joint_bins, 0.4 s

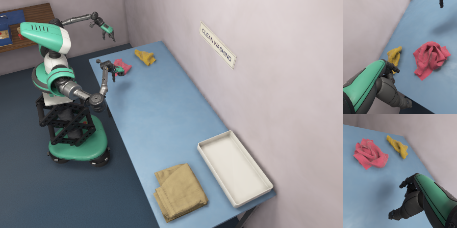R joints 99 62 -84 133 68 -67 44, 440 -104 941, -2 -1 -100, 86 50 -2, 48, tips 15 3 126, 15 88 127, 6 43 73, -10 40 65, -21 39 58. L joints 77 82 -54 105 102 -68 -20, 504 332 983, 0 0 -100, -75 66 0, 56, tips 15 2 125, 15 -95 126, 6 -44 74, -10 -40 66, -22 -39 59. Torso joints 202. Base. Camera 161 -1613 2320, 28 57 -77, 91 -42 2

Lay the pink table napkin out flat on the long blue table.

124 100 119 110 130 144 103 130 128 132 128 128 123 128 128 128 128 128 128 128 127 128 128 120 113 125 114 140 124 83 133 127 130 126 127 127 126 129 128 130 128 128 129 128 128 128 128 128 128 128
